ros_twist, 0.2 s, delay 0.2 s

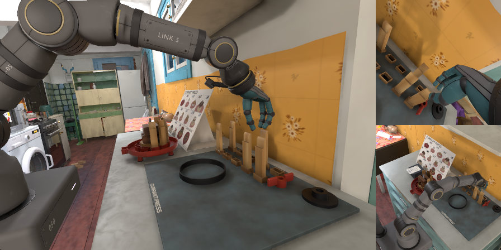R 673 -41 169, 5 1 -100, 100 5 5, 17, tips 12 24 105, 18 54 105, 3 55 105. Base. Camera 356 -433 282, 29 93 -20, 95 -31 -8

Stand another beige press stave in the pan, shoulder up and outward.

twist: {linear: {x: 0.000, y: 0.000, z: 0.000}, angular: {x: 0.00, y: 0.00, z: 0.00}}
gripper: {position: 0.018}
thumb: {thumb_x: 0.000, thumb_y: 0.000, thumb_z: 0.000}
index: {index_x: 0.000, index_y: 0.000, index_z: 0.000}
middle: {middle_x: 0.000, middle_y: 0.000, middle_z: 0.000}
cmd_vel: {linear: {x: 0.000, y: 0.000}, angular: {z: 0.00}}
